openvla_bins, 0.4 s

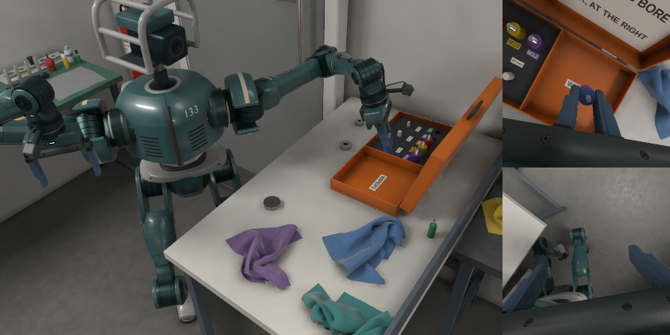R -415 18 986, 9 78 62, -97 21 -11, 110. L 377 -76 1190, 40 79 46, -40 60 -69, 19. Base. Camera 879, -9 -78 -62

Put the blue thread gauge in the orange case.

128 128 128 128 128 128 255 175 94 167 125 106 109 22 128 128 128
